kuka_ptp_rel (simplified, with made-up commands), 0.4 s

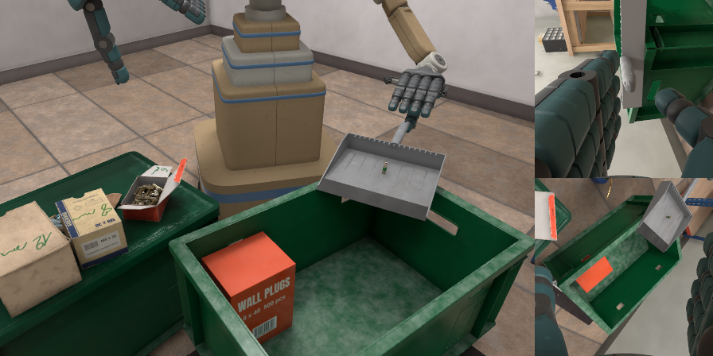R joints 30 56 93 95 -99 -63, 528 -322 731, 2 61 -79, 8 79 61, 156, tips 0 -96 181, 43 93 184, 14 93 184, -14 93 184, -43 93 184. L joints -16 29 77 139 -56 -126, 389 317 470, 75 -65 -16, -12 11 -99, 39, tips 0 49 180, 43 -15 196, 14 -15 196, -14 -15 196, -43 -15 196. Torso joints 269. Camera 1310 -290 931, -81 19 -55, 22 98 0

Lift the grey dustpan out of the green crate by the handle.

L: PTP_REL {A1 6.93, A2 -4.92, A3 -9.11, A4 1.34, A5 -5.03, A6 -5.03}
L: GRIP(37.8)
